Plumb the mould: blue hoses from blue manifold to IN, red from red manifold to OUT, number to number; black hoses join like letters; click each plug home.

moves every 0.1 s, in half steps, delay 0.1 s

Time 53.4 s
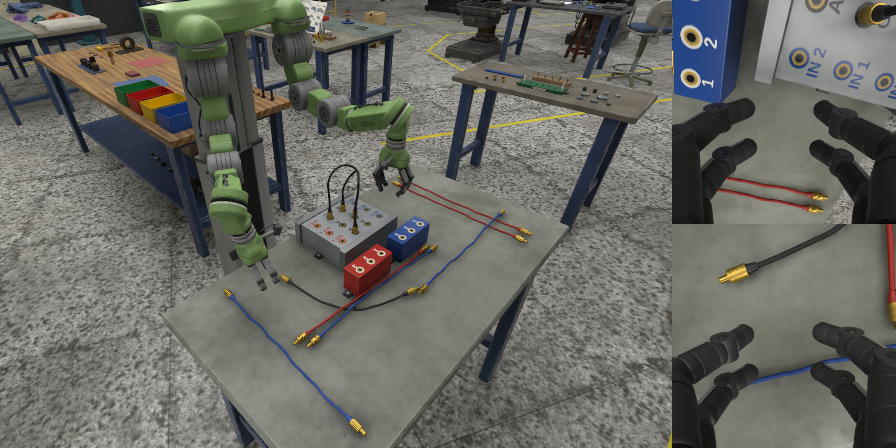C538 R450689435517598510551500414045t518470646i518530646m482530647r482470646e417645501 L544674522501600502413500550044t518530646i518470646m482470646r482530646e496632580

hold
L498498504
hold
hold
B500499501
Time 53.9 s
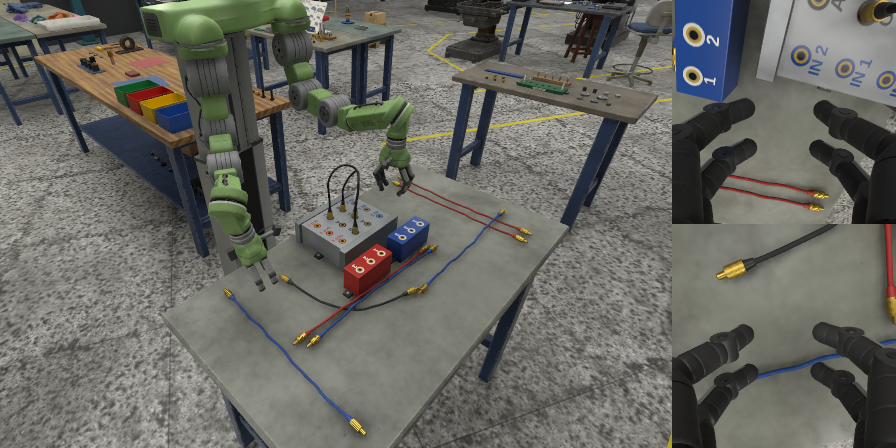C538 R450689435517598510550500414045t518470646i518530646m482530647r482470646e417644501 L544674522501600502414500550044t518530646i518470646m482470646r482530646e496632580

B500495509
B501488525
B502480543
B503473557
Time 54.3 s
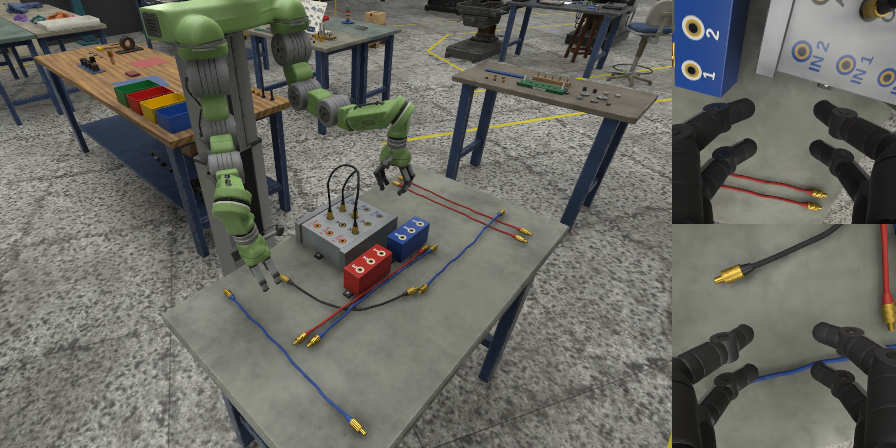C538 R454688434517598510553500415045t518470646i518530646m482530647r482470646e419644499 L545674525501600502412500548044t518530646i518470646m482470646r482530646e496632580

B503469565
B504467569
B504469566
B503473558
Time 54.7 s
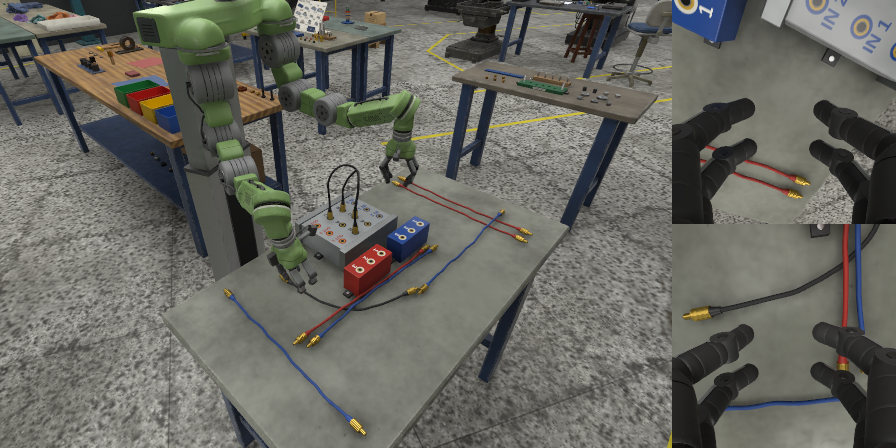C538 R480689432514598514569500428045t518470646i518530646m482530647r482470646e435644488 L551674539501600502404500529044t518530646i518470646m482470646r482530646e491632585

B502479545
B501487528
hold
hold
